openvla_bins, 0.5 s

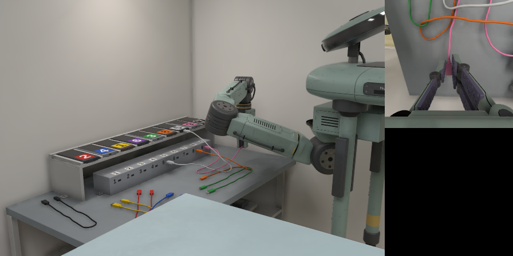R 213 64 1771, 2 97 24, -81 -12 58, 12. Base. Camera 570, -2 -97 -23

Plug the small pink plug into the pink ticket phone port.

100 111 141 126 56 111 0 128 128 128
